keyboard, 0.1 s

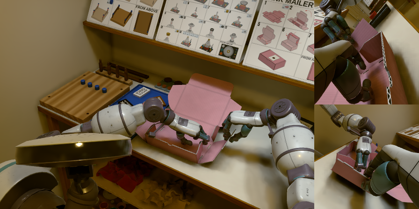R 293 925 1097, -28 94 17, -83 -33 46, 0, tips 21 47 153, 29 65 154, 5 65 155. L 171 1006 1146, 39 90 19, -89 32 32, 17, tips 24 -32 133, 26 -84 135, 8 -54 92. Base. Camera 1852, 0 57 82, 100 0 0

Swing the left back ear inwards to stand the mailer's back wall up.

R> d7 s4 L> a1 f1 s1 k1 q3 j1
